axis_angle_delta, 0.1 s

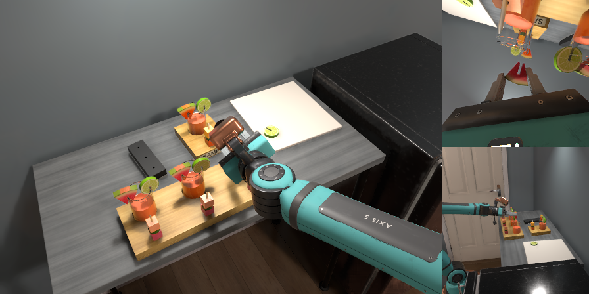R 515 152 1041, 97 7 -22, -17 87 -45, 44. Base. Camera -83 330 1625, 69 -18 -70, -29 -96 -5

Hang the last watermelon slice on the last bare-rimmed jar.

position: -0.1 0.2 -0.6; rotation: 0.67 0.54 0.51 0.6; gripper: 4.2
base: 0.0 0.0 0.0
